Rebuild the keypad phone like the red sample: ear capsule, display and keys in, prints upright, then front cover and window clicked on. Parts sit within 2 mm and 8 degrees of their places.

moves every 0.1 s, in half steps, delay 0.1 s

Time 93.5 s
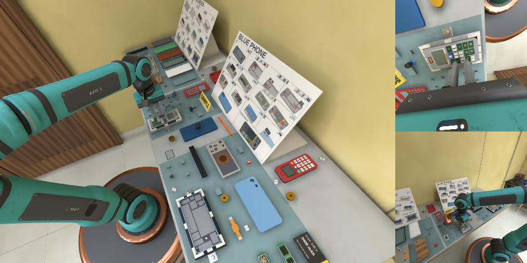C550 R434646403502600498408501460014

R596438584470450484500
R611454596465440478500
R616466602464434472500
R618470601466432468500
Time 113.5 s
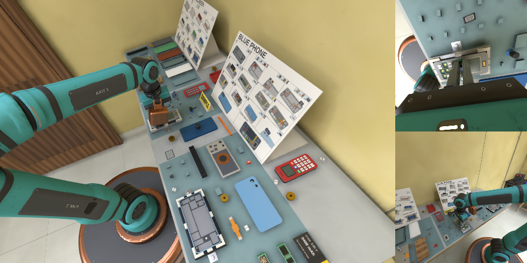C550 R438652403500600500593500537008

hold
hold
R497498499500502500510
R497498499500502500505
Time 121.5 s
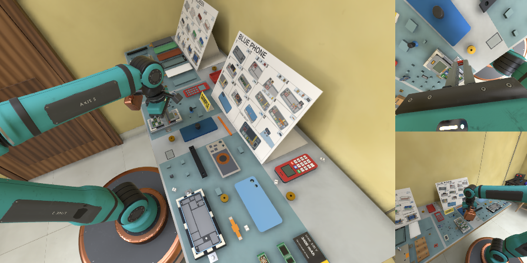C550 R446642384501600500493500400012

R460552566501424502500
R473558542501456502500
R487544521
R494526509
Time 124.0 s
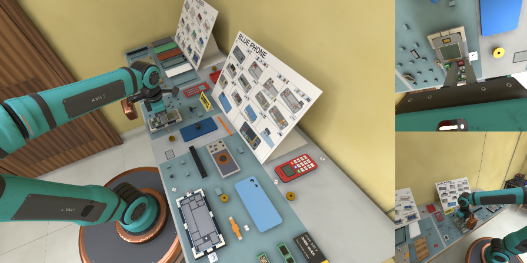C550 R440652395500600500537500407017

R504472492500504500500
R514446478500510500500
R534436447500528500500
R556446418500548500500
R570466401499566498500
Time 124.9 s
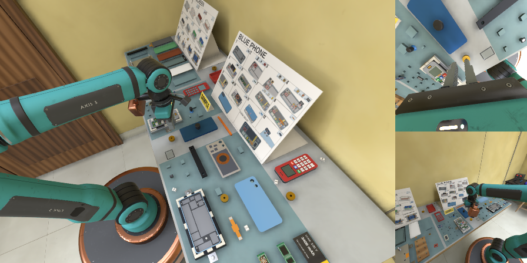C550 R455641375499600501489501401017

R575500393497600499500
R576500392497604499500
R578500391496610498500
R579500388496614498500
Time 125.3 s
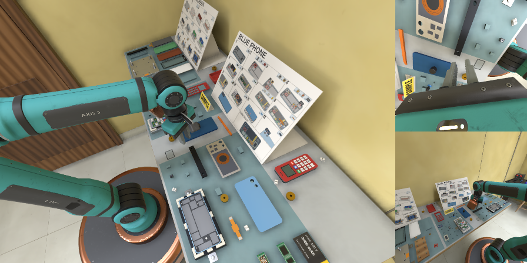C550 R468641356499600501435500424020

R579500388497616499500
R580502387497616499500
R582500386497616499500
R582500383497616499500
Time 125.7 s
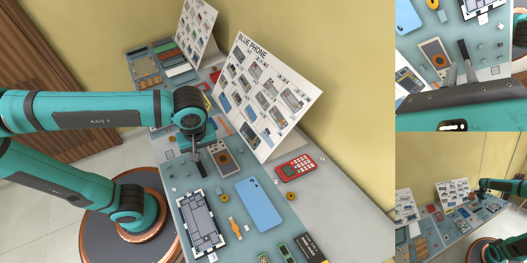C550 R482641337499600501401499484020

R585500379497614499500
R587500375497612499500
R591500370497606499500
R591504370497600499500
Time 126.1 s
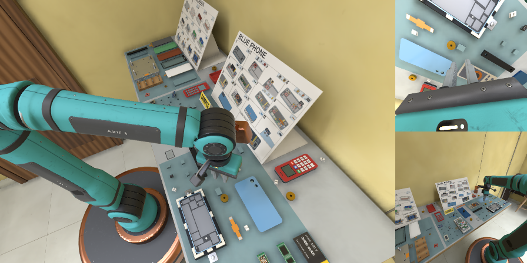C550 R497641317499600502414499551020

R585524376497584499500
R577548389497566499500
R554566422497542499500
R529572458
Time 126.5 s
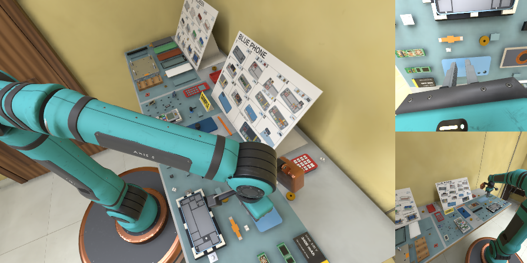C550 R513645295500600502453498588020

R508552487
R502528499
hold
hold
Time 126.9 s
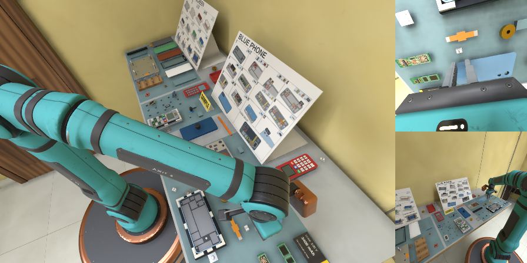C550 R517655290500600501461499592020

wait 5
R498496501
hold
hold
R498498501
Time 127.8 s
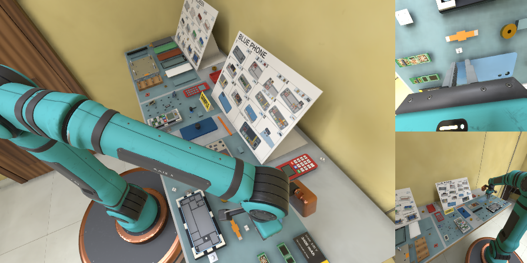C550 R517655290500600501461499592020

hold
R490502500
R470510491
R458516488
R466520489
R484518494
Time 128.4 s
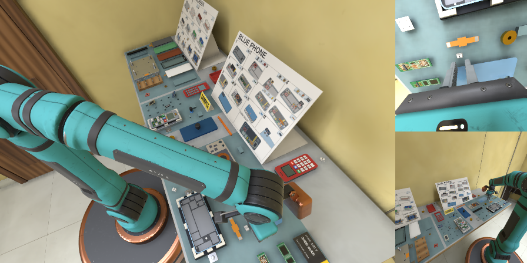C550 R513657289500600501461499592020

R497512499497500499500
R498504501
hold
R498496501500500500500
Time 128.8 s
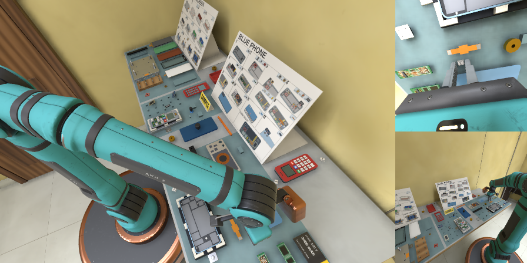C550 R512659288500600500461500592020

R498498501500500500497
hold
R498498501500500500497
hold
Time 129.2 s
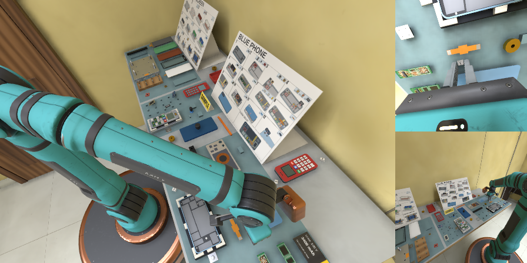C550 R511659288500600500461500592017

R498498501500500500497
hold
R497498499500500500497
hold
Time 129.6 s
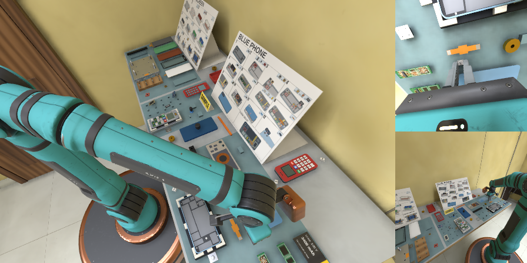C550 R511659288500600500461500592012

hold
R498498501
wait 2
R498466501
R495434506
R480406531
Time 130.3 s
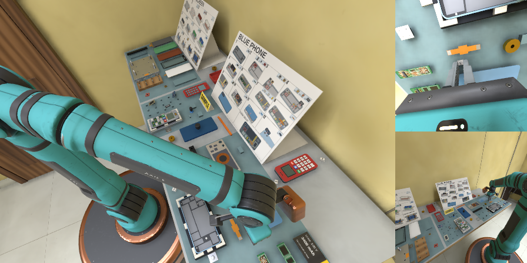C550 R511658288500600500461500592012

R458406563
R436430597
R420460620
R413486632
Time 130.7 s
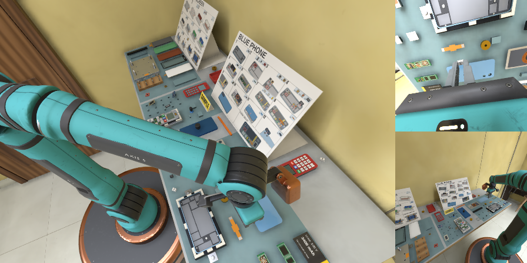C550 R506643297500600499461501592012

R411496636
R410498634503502501500
R408500635
R410500634503502501500
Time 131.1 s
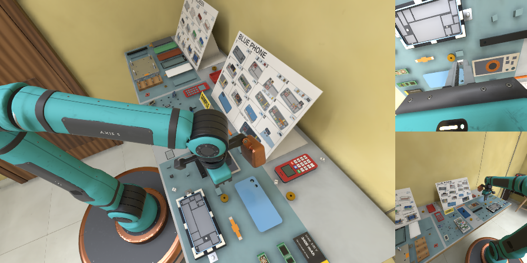C550 R490641320500600499461501592012

R413500632
R418500624
R420498617503502501500
R422500613
